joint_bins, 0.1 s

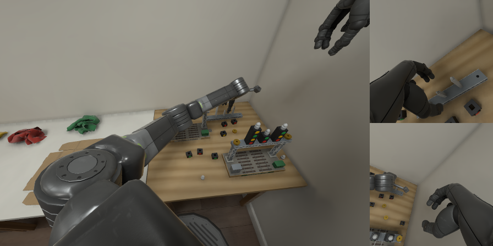R joints 109 0 -47 48 60 -96 12, 601 11 473, -1 -1 -100, 87 49 -1, 33, tips 15 23 124, 23 71 126, 6 71 125, -10 40 66, -22 39 59. L joints 69 18 -50 53 17 -84 68, 693 261 89, 1 0 -100, -71 -70 -1, 58, tips 15 -10 124, 23 -83 125, 6 -83 125, -10 -40 66, -22 -39 59. Torso joints 258. Base. Head 40 43. Camera 92 54 588, 50 47 -73, 64 -77 -5

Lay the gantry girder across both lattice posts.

128 128 128 128 128 128 128 88 128 128 128 128 128 128 128 128 128 128 128 128 128 128 128 126 126 128 123 126 133 130 121 128 128 128 128 128 128 128 128 128 128 128 128 128 128 128 128 128 128 128 128 128
